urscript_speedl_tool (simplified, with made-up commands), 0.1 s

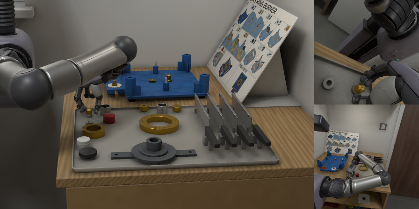R -173 522 1323, -1 100 0, -91 -1 40, 26, tips 12 20 104, 20 58 106, 5 59 105, -8 34 56. Base. Camera 549, 1 36 93, 100 -2 0

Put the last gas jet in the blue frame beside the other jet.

speedl(in_tool([0.000, 0.000, 0.000, 0.00, 0.00, 0.00]), a=5)
rq_move(203)
set_thumb([0.000, 0.010, 0.000])
set_index([0.000, -0.013, 0.001])
set_middle([0.000, -0.011, 0.000])
set_ring([0.000, 0.000, 0.000])
set_base([0.000, 0.000, 0.00])
